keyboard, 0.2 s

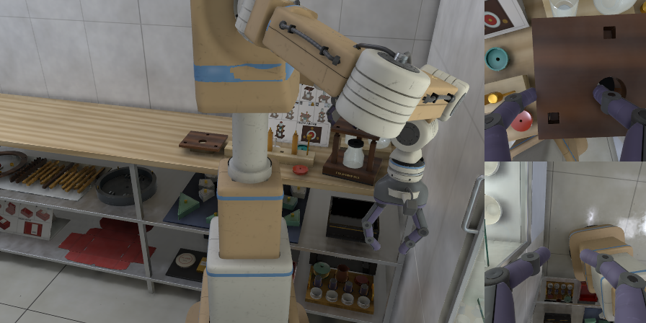R 283 544 633, -4 99 -11, -98 -2 20, 33, tips 0 -25 146, 0 25 146. L 371 651 1424, 16 95 29, 89 -1 -45, 60, tips 0 39 146, 0 -38 146. Base. Camera 838, 0 49 87, 100 0 0

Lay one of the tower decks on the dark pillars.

R> x1 L> f6 x15
